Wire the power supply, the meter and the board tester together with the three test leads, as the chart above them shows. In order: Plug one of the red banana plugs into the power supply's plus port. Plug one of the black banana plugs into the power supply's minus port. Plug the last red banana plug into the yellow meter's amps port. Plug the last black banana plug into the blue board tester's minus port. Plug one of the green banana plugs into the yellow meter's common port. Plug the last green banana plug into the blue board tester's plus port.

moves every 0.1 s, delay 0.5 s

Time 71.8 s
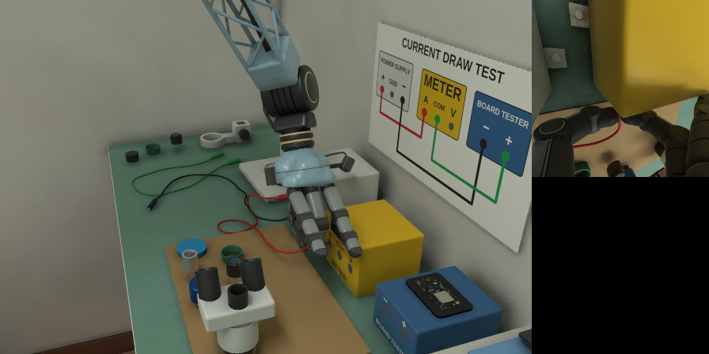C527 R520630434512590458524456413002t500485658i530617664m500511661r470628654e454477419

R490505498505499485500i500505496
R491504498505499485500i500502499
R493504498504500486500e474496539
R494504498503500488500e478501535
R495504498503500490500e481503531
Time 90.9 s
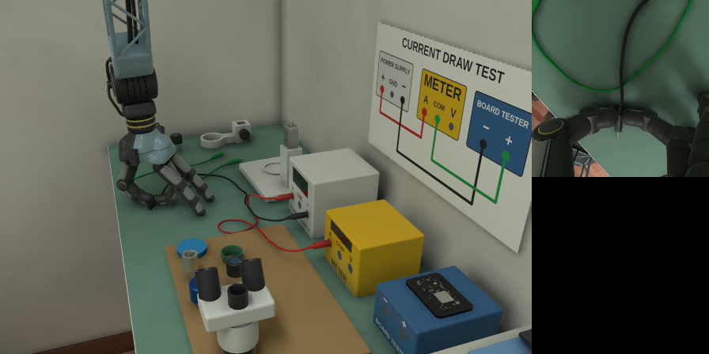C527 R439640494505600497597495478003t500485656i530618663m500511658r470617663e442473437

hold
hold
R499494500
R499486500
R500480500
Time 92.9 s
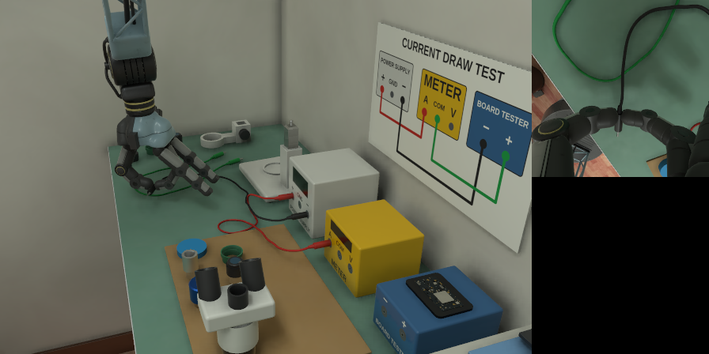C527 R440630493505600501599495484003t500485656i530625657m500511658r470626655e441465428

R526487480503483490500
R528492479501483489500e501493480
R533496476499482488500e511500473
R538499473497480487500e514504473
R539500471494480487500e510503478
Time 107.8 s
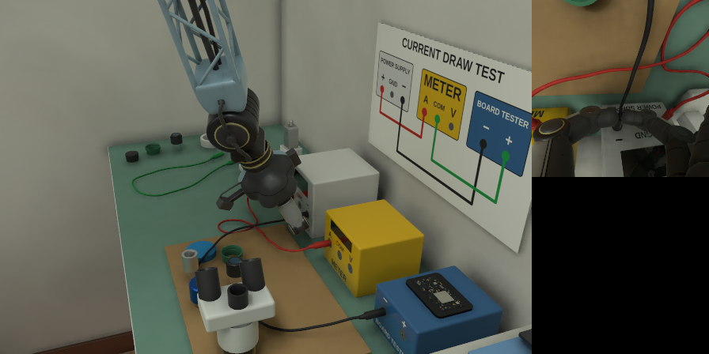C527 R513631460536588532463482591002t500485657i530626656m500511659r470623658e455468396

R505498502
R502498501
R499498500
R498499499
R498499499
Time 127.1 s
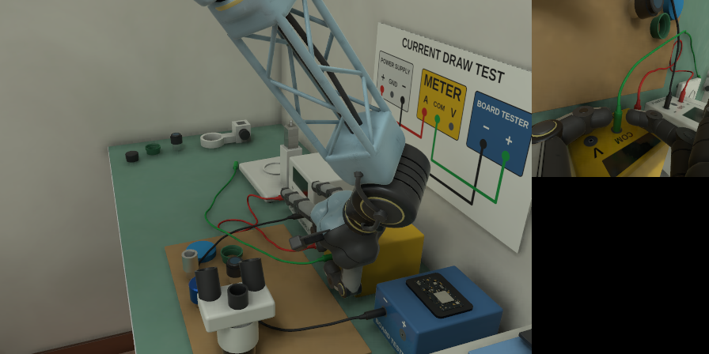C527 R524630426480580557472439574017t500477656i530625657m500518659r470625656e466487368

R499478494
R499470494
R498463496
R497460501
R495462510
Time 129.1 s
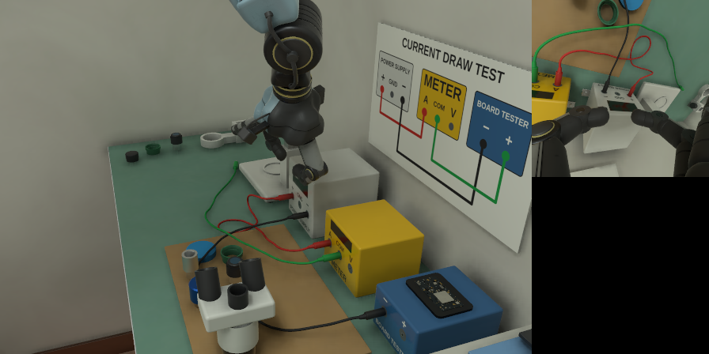C527 R510600457503592539440471574029t500473657i530624658m500525660r470624657e443450390

R484500537492482485500e476498541
R483501540493480487500
R483500543493478489500
R482500545493477491500
R482501546493476493500
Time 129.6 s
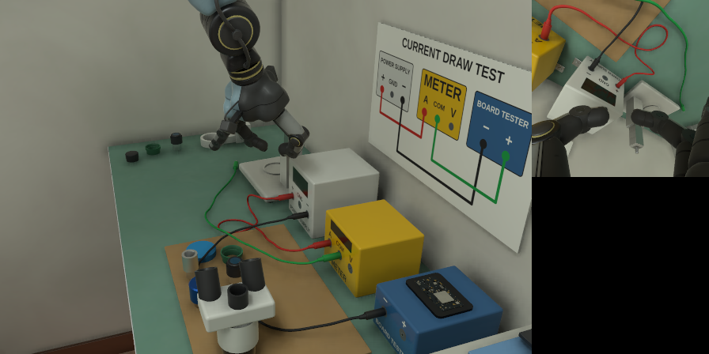C527 R504600472525592529419503559029t500473657i530624658m500525660r470624657e430444412

R483503544493476496500
R485506542492476499500
R486512539491476502500
R487515537490476504500e523525507
R489520534489477505500e525531510
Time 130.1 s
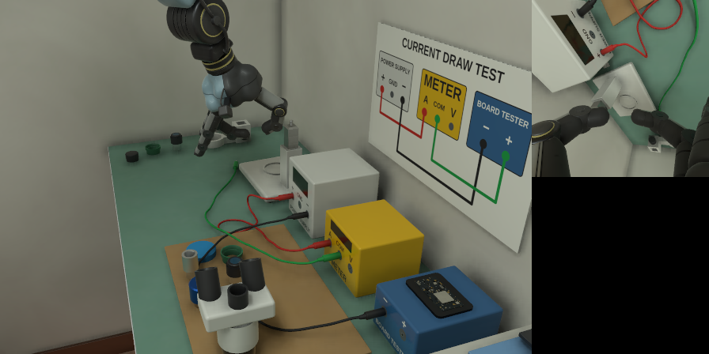C527 R496600494534589529407528523029t500473657i530624658m500525660r470624657e420444431

R489523532488478506500e526537513
R490526529487479507500e525543517
R492526527487480508500e521546522
R492526525488482507500
R493524521489484506500
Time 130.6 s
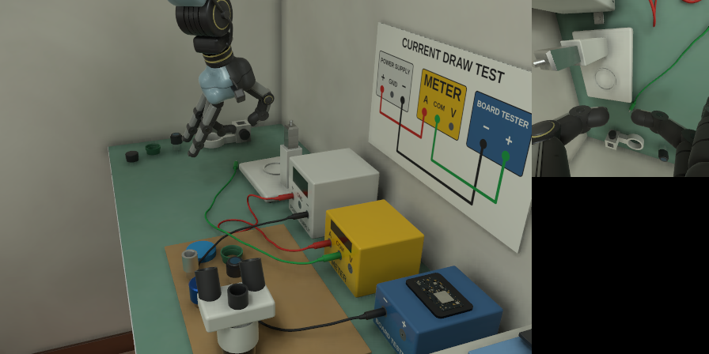C527 R487605518520594526408527471029t500473657i530624658m500525660r470624657e425453437

R494521516491488504500
R496516512494491503500
R497511508497494502500
R498508504498497501500
R500504502
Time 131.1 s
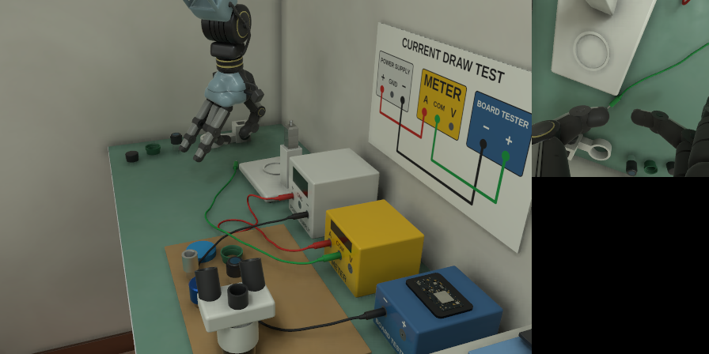C527 R482619532501600507423505436029t500473657i530624658m500525660r470624657e436475447

hold
hold
hold
hold
hold
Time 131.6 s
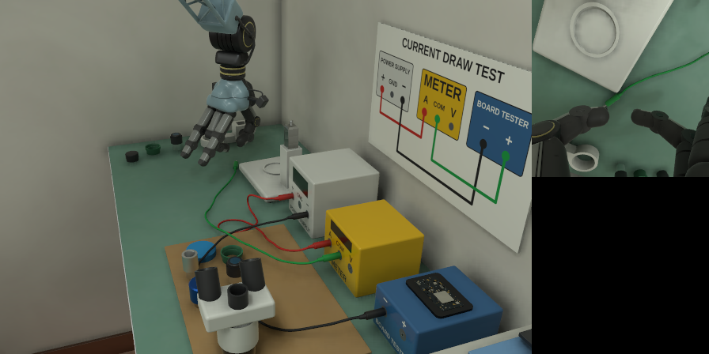C527 R480625536496600498432496427029t500473657i530624658m500525660r470624657e438489455

R500504500500502500500m500501500
R500509501500505500500
R501516502500508500500
R502520503500510500500
R501522502500509500500
R500519502501506500500
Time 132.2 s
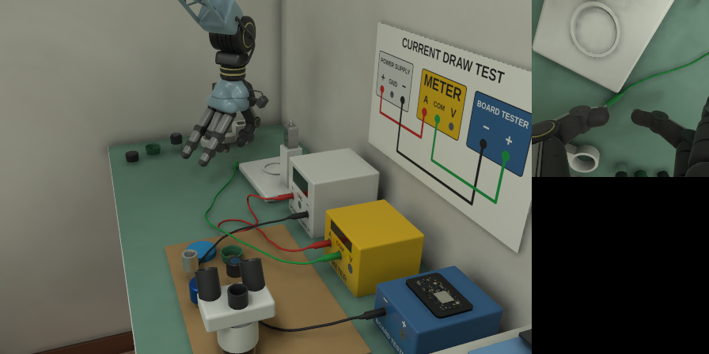C527 R480626536496600498432496427029t500473657i530624658m500525660r470624657e438490455

R500516501501503500500
R500514500
R500511500
R499507500
Rt500499501
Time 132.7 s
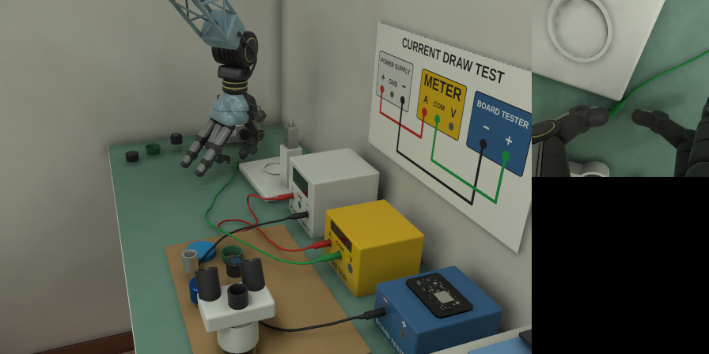C527 R481634537495600498423495437030t500472657i530624658m500526660r470624657e438496458

R499503499
hold
Rt500498502
Rt500500502m500499501
R497502499t500504501m500495500
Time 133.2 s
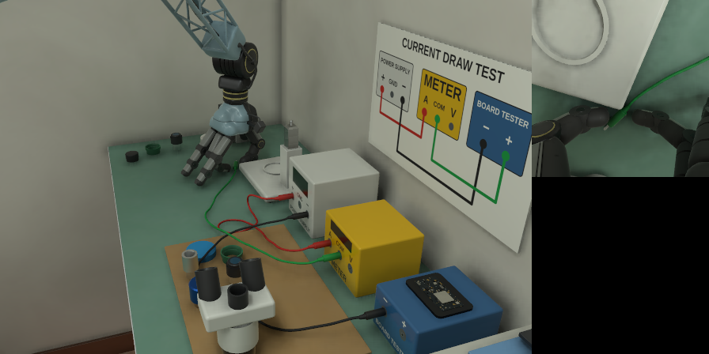C527 R481640538496600499421496439030t500473657i530624658m500526660r470624657e439500459

R495503499
R493503498m500495500
R493503498t500503501m500495500
R493503498m500495500
R493503499t500502501m500495500
Rt500503501m500495500
Rt500503501m500495500
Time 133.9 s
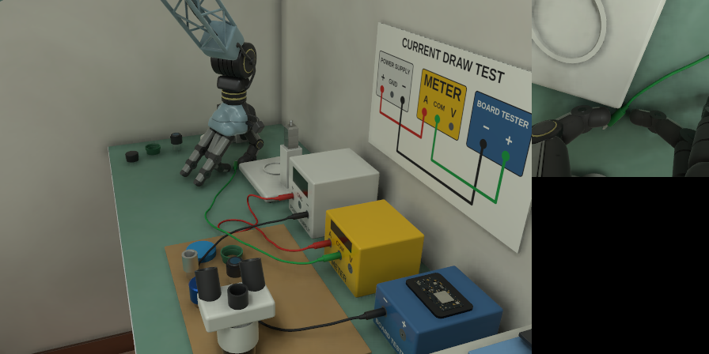C527 R480640538496600500421497439025t500475657i530624658m500523660r470624657e439499459

Rt500503501m500495500
Rt500504501m500495500
Rt500502499i500500499m500495497
Rt500510495i500498502m500484490r500497503
Rt500516490i500494505m500474480r500493506
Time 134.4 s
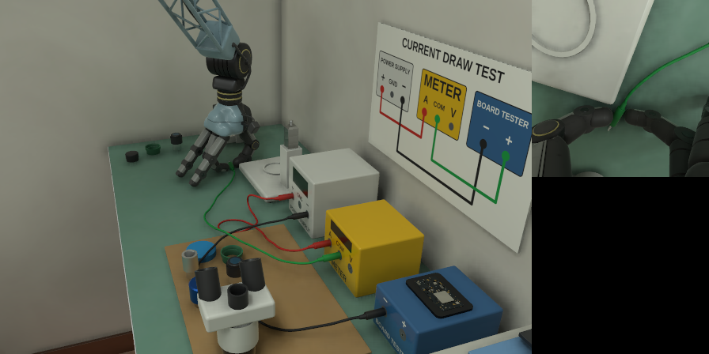C527 R478640537496600500421497439015t500478657i530624658m500516660r470624657e438498459

Rt500518490i500493506m500473480r500490508
Rt500519490i500491507m500472481r500492507
Rr500492506
Ri500492506m500472480r500492506
R500502499i500492505r500492505
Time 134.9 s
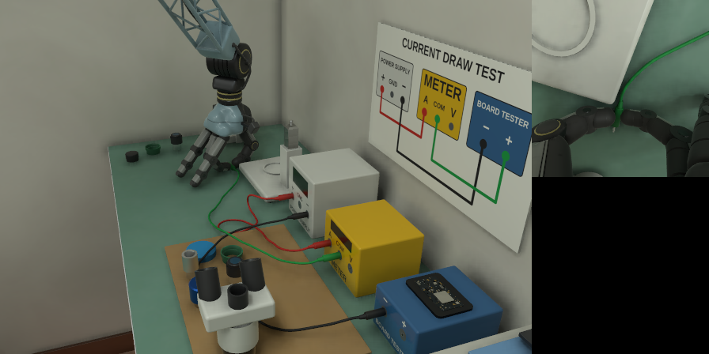C527 R478640537496600500421496439004t500481656i530621661m500509658r470623658e438498459

Ri500493505r500492505
hold
Rt500518489i500492505r500492505
Ri500503497r500504498
Ri500507494r500511492
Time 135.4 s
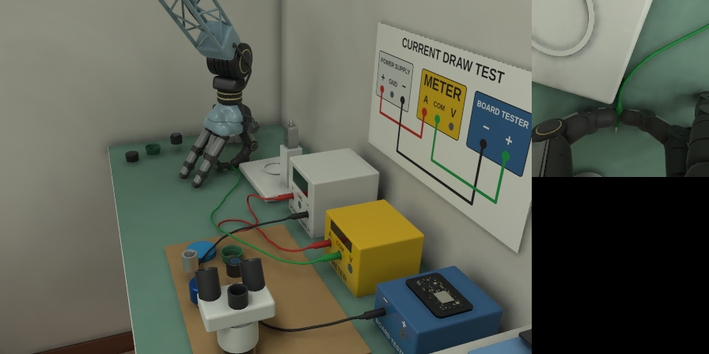C527 R477640537495600499421495439003t500483656i530615665m500509659r470614666e438498460

Ri500509493r500515488
Ri500503498
Rr500501499
Ri500497503r500495505
Rr500493506
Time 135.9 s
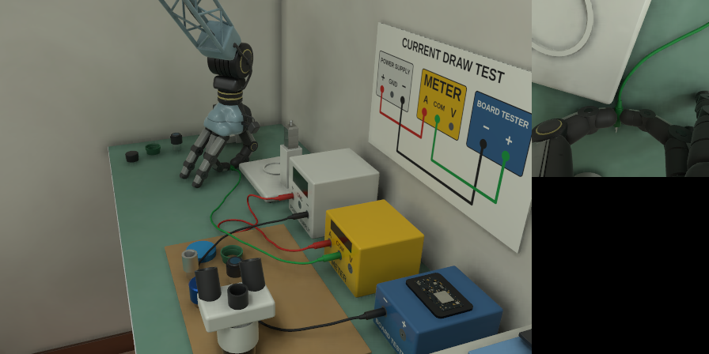C527 R477640537494600498421494439003t500483656i530614666m500509659r470612667e438499459

hold
hold
hold
R501495500
R501487500
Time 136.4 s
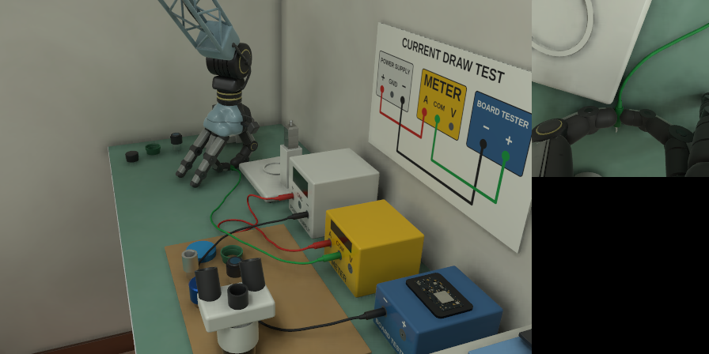C527 R477640537495600499421496439003t500483656i530619662m500509659r470622659e438498459

R500479500
R500478500
R500487500
hold
hold
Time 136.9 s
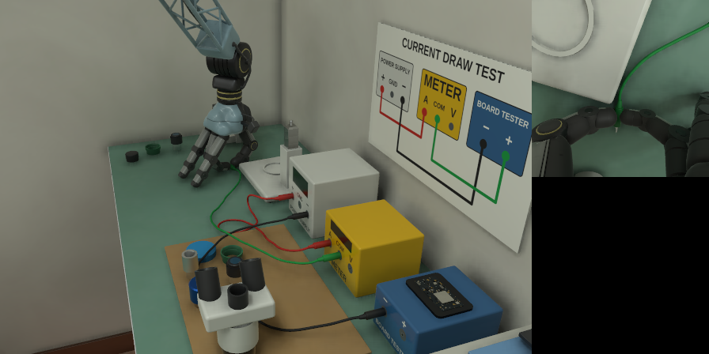C527 R477640537495600499421496439003t500483656i530617664m500509659r470615665e438497459

hold
R500496497500501499500
R500492495501502499500
R501486491503504498500
R502481488505506497500
R503473483506509496500
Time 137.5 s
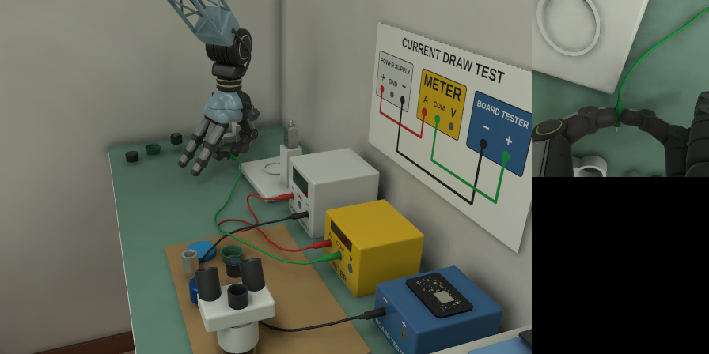C527 R478632537495600499421496439003t500483656i530616664m500509659r470615665e437492458

R503468478507511495500
R505467472508512494500
R505470468508513494500
R505475463508513495500e481457477
R506481460508514495500e481463479
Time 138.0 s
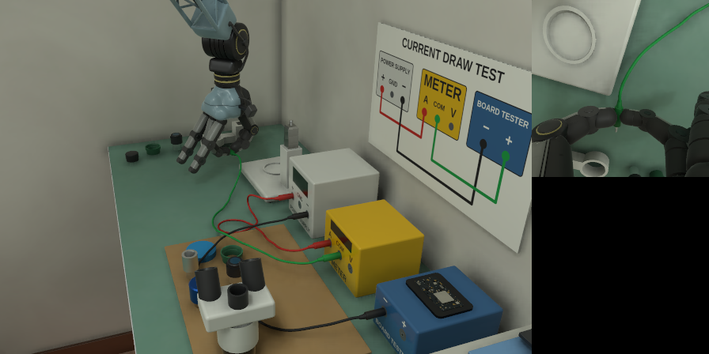C527 R478627534499600503418501443003t500483656i530616664m500509659r470615665e436484454

R507488456508514494500
R508494453507513494500
R508498452506513495500
R508500452506513495500
R509500451506513496500
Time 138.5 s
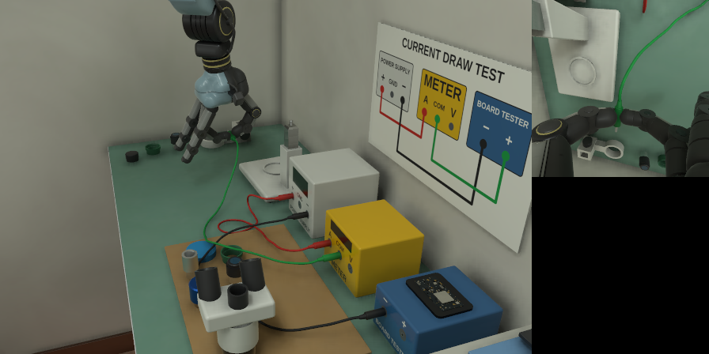C527 R480612519511598517408517464003t500483656i530616664m500509659r470615665e429460442

R510500451505513497500
R513500451503514498500
R513501453502514498500
R515500454502513499500
R517500453502513500500
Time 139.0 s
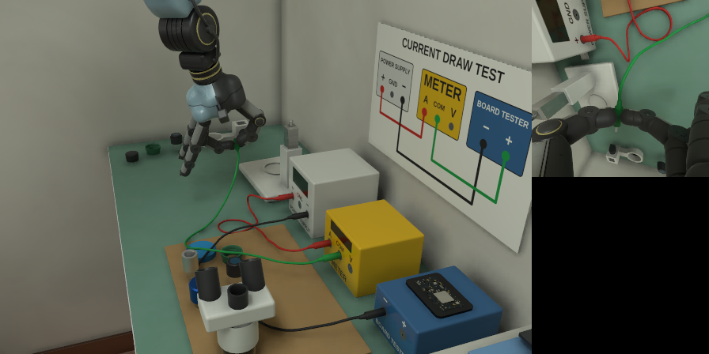C527 R485609495526593525405529491003t500483656i530616664m500509659r470615665e421447434

R519500453502513501500
R518500454502513501500
R518500454501514502500
R519500454501514502500
R519500455501513502500
